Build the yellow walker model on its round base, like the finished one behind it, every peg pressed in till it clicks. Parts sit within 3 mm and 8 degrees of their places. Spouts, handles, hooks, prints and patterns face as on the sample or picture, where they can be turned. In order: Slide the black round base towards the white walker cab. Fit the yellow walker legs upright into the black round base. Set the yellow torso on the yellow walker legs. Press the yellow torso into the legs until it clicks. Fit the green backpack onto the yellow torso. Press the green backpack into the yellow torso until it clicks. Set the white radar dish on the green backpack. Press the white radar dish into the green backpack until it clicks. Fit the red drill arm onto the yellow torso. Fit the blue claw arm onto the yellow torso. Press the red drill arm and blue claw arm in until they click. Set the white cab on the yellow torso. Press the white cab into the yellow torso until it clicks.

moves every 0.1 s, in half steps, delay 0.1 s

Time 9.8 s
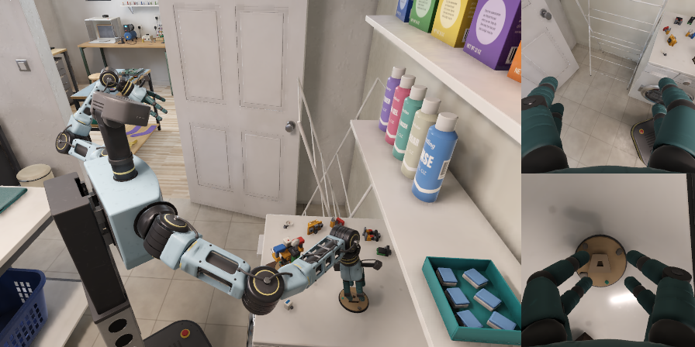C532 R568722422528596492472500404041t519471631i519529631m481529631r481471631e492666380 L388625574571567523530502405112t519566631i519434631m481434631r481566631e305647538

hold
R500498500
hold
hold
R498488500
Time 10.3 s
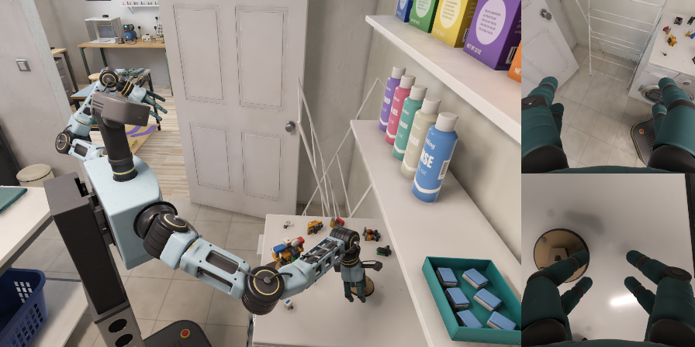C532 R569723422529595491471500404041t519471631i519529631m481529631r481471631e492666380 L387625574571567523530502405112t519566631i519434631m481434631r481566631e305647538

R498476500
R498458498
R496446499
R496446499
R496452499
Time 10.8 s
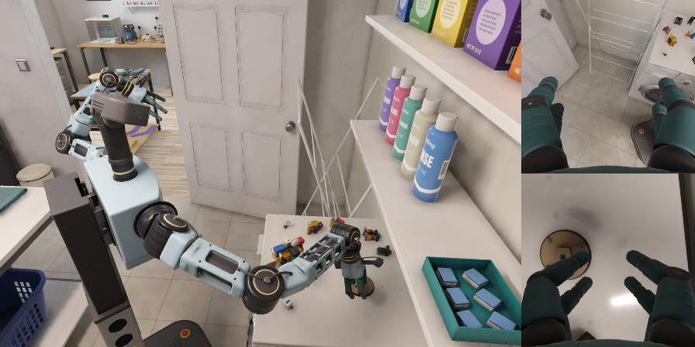C532 R569718422530595491471500404041t519471631i519529631m481529631r481471631e492665379 L387625574571567523530502405112t519566631i519434631m481434631r481566631e305647538

R498468498
hold
hold
hold
hold
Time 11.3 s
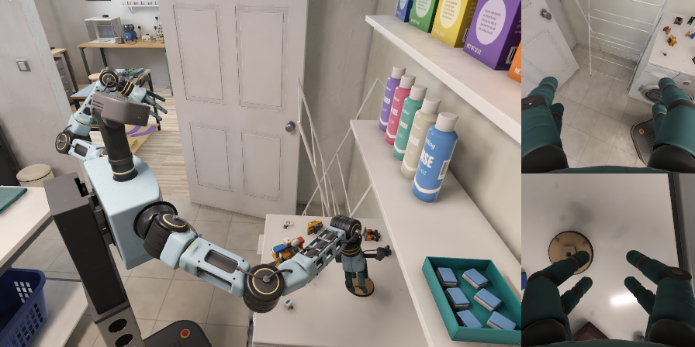C532 R568712422530595491471500404041t519471631i519529631m481529631r481471631e493663379 L387625574571567523530502405112t519566631i519434631m481434631r481566631e305647538

hold
hold
R497498497
hold
hold
R498498498
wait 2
B503503505
B511512519
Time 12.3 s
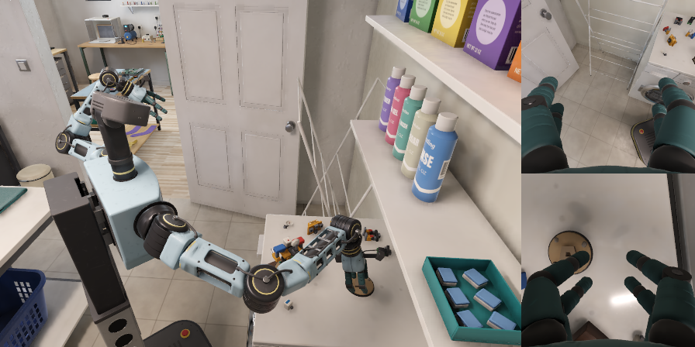C532 R568711422530595491471500404041t519471631i519529631m481529631r481471631e493663378 L387625574571567523530502405112t519566631i519434631m481434631r481566631e305647538

B521524536
B526530546
B525528542
B516518527
hold
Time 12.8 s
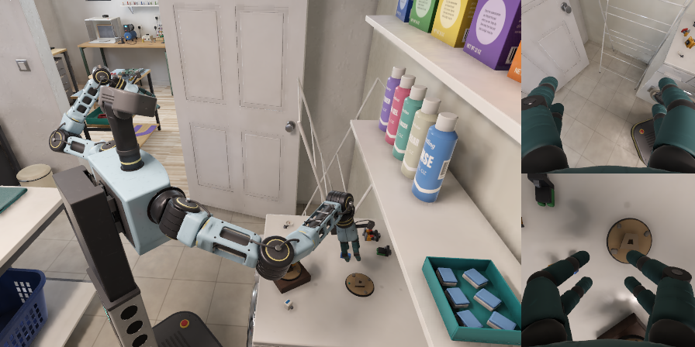C532 R570711460530595494482500402041t519471631i519529631m481529631r481471631e501663406 L373626590568567531541502409112t519566631i519434631m481434631r481566631e296647542

hold
R501500479502500502500
hold
R499500513
hold
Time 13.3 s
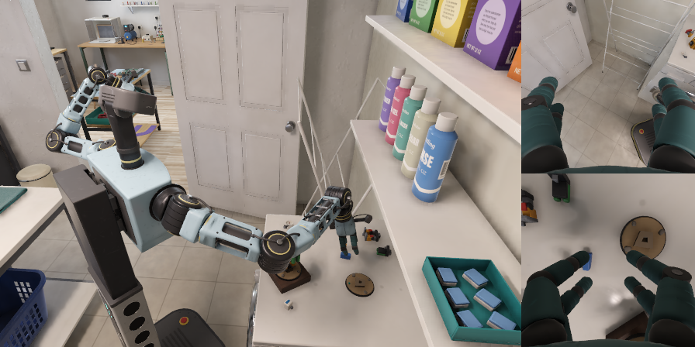C532 R570711462530595496484501401041t519471631i519529631m481529631r481471631e501663410 L371624588567566533542503409112t519566631i519434631m481434631r481566631e294647543

hold
hold
hold
hold
hold
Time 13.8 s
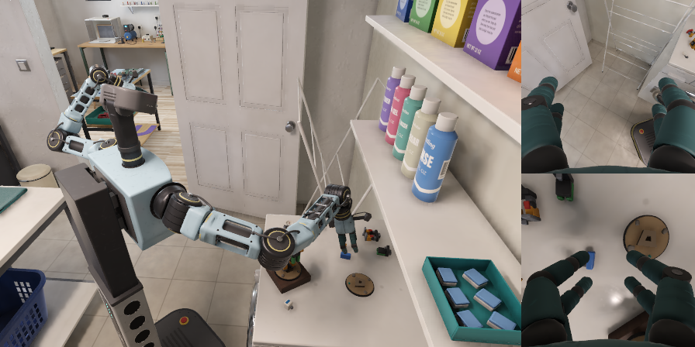C532 R570711463530595495484500401041t519471631i519529631m481529631r481471631e501663410 L371625590567566533542502409112t519566631i519434631m481434631r481566631e294647543

hold
hold
R501502487500502500500
R506510474500504500500
R515522447500510500500
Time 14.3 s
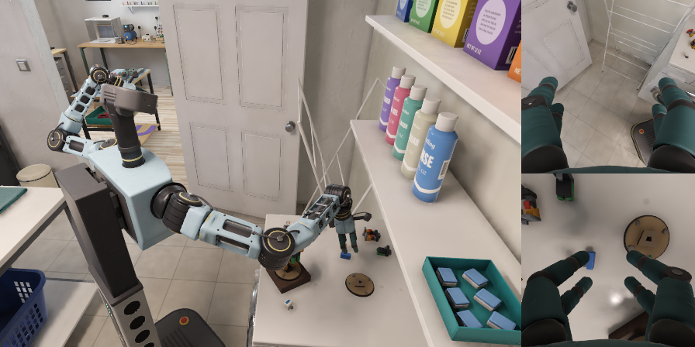C532 R570711463530595495484500401041t519471631i519529631m481529631r481471631e501663410 L371625590567567533542502409112t519566631i519434631m481434631r481566631e294647543

R524532425500514500500
R530540407500516498500
R531540403500518498500
R526534416500516498500
R519526438
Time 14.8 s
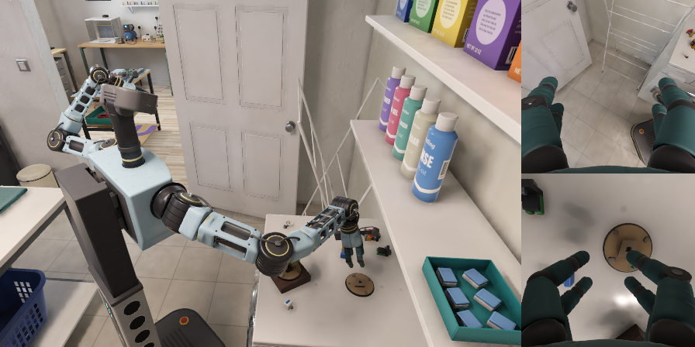C532 R575717450530595492476500403041t519471631i519529631m481529631r481471631e500663405 L371625590567567533542502409112t519566631i519434631m481434631r481566631e294647543

R510514463
hold
hold
R499500496
hold
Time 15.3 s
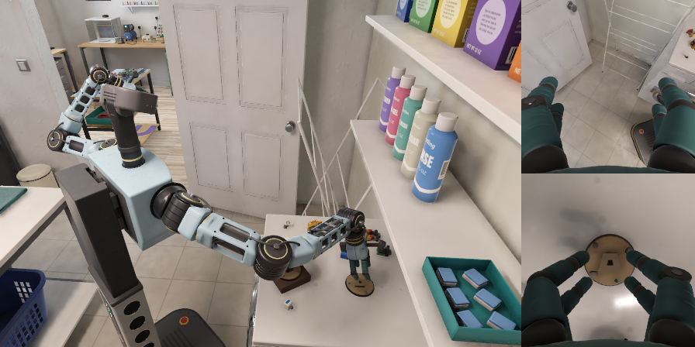C532 R577721442530595491471500404041t519471631i519529631m481529631r481471631e499663403 L371625590567567533542502409112t519566631i519434631m481434631r481566631e294647543

hold
R502508498
R505516497
R511532493502502500500
R514542491
R516546488
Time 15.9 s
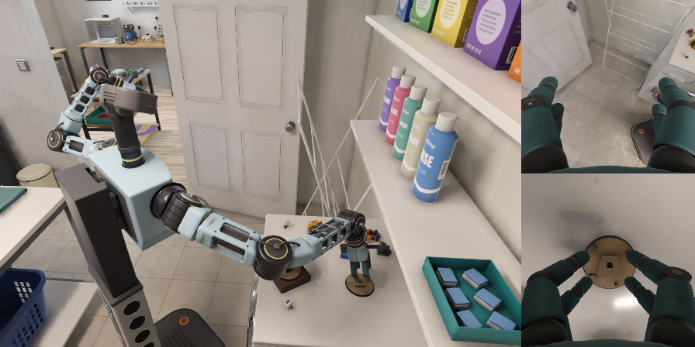C532 R578723442530595491471500404041t519471631i519529631m481529631r481471631e499664404 L371625590567567533542502409112t519566631i519434631m481434631r481566631e294647543

R514544491
R510536491
R507526494
hold
R502506498
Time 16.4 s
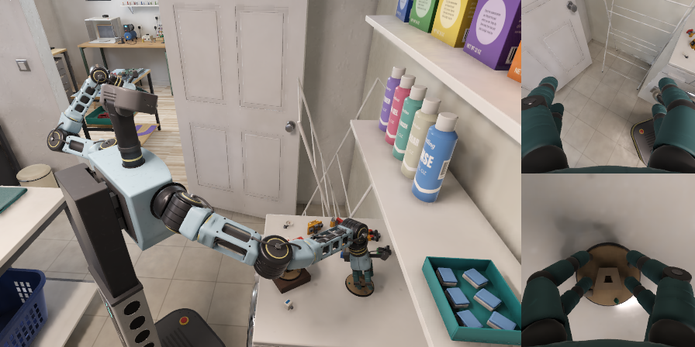C532 R581731440529595491470500405041t519471631i519529631m481529631r481471631e499667407 L371625590567567533542502409112t519566631i519434631m481434631r481566631e294647543

hold
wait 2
R498502500
R498506500
hold
hold
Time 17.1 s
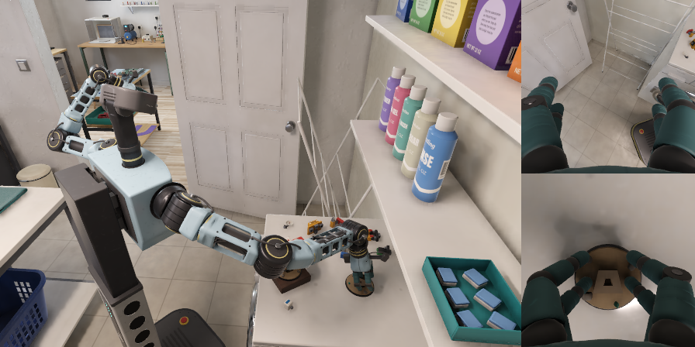C532 R581732440530595491470500405041t519471631i519529631m481529631r481471631e499667408 L371625590567567533542502409112t519566631i519434631m481434631r481566631e294647543

R500506498
hold
Rr500499500
hold
Rm500501500
hold
R500504498500498500500
R495504495500494500500
R487504489500490500500
R474504475500480500500
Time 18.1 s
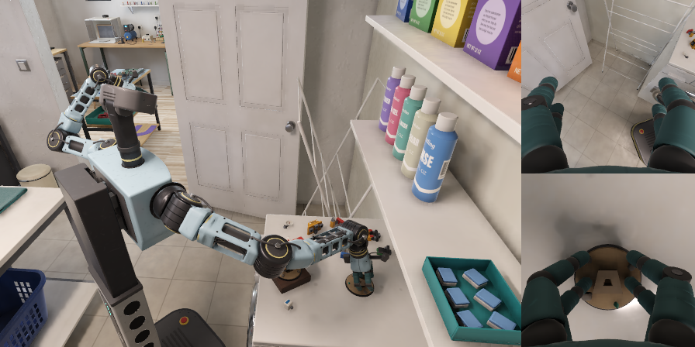C532 R581732440529595491471500404041t519471631i519529631m481529631r481471631e499667408 L371625590567567533542502409112t519566631i519434631m481434631r481566631e294647543

R463502463500470500500
R453502455500462500500
R448502450500458500500m500502501
R445504449500456500500
R443504449500454500500
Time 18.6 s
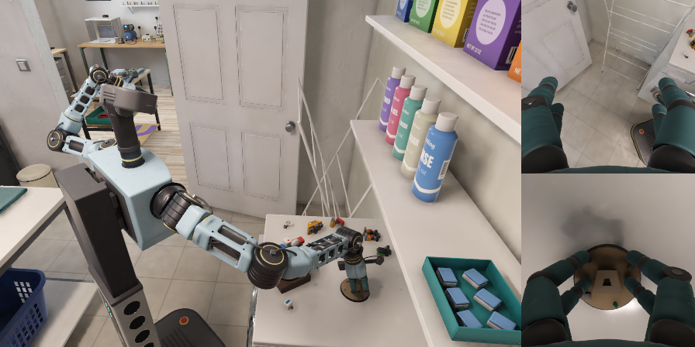C532 R575732434531595497489500401041t519471631i519529631m481528631r481470631e495663395 L371625590567566533542502409112t519566631i519434631m481434631r481566631e294647543

R441502450500454500500m500503501
R441502450500454502500r500501500
R443504449500456502500
R448504452500458502500
R458504460500466500500m500503501
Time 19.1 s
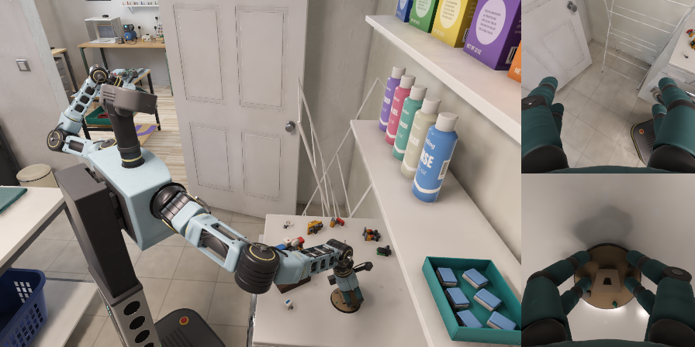C532 R564732425531595506519500402041t519471631i519529631m481529631r481471631e489649383 L371625590567567533542502409112t519566631i519434631m481434631r481566631e294647543

R468504468500474500500
R481504480
R489504488500492502500
hold
hold
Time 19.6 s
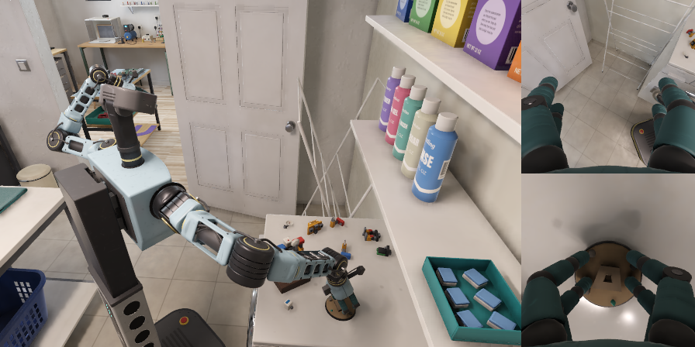C532 R559732420530595511535500406041t519471631i519529631m481529631r481471631e486641380 L371625590567566533542502409112t519566631i519434631m481434631r481566631e294647543

hold
hold
R495504497500494500500
R493506497500488500500m500502500
R491506496500484500500
R489506496500484502500m500502500
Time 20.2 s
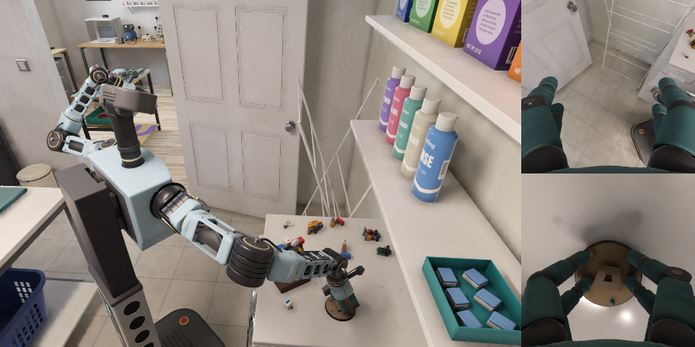C532 R558732420529595511538500407041t519471631i519529631m481529631r481471631e486641380 L371625590567567533542502409112t519566631i519434631m481434631r481566631e294647543

R491504496502488502500
Rr500499500
R498504498502496500500
R498504498500498500500
Rm500500501
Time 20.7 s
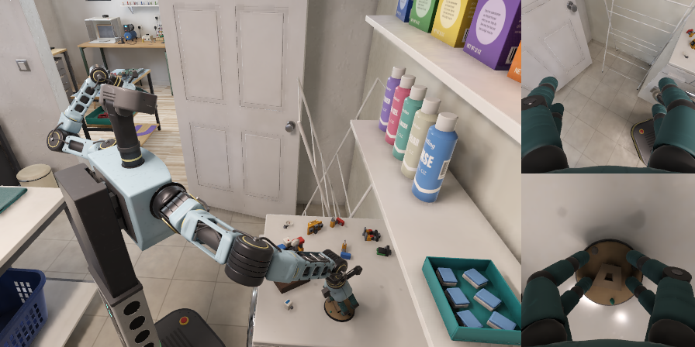C532 R557732419528595514544500410041t519471631i519529631m481530631r481471631e485639380 L371625590567566533542502409112t519566631i519434631m481434631r481566631e294647543

hold
hold
R498506500500494500500
R498506502500490500500r500499501
R497506503502486502500
R497506503502484502500
